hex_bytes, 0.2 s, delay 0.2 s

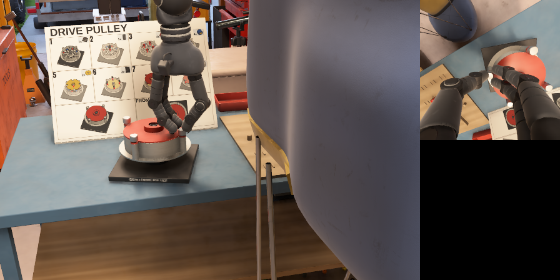R -71 412 991, 1 100 0, -94 1 33, 4, tips 0 -14 177, 15 13 178, -15 13 178. Camera 534, -1 42 91, 100 2 0

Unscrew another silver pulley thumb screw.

7FA7FF80480980982DF87800800800800800800800800800
